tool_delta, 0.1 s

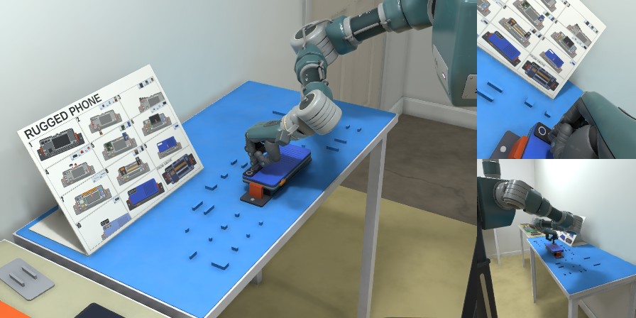R 15 739 1238, -20 97 13, -80 -24 55, 0, tips 21 44 80, 17 47 124, 6 44 74, -10 40 66, -23 39 60. Base. Camera 799, -2 50 86, 100 3 0

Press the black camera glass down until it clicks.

R500503492502499499500t500500500i499505502m500500500r500500500l500500500 B500500501
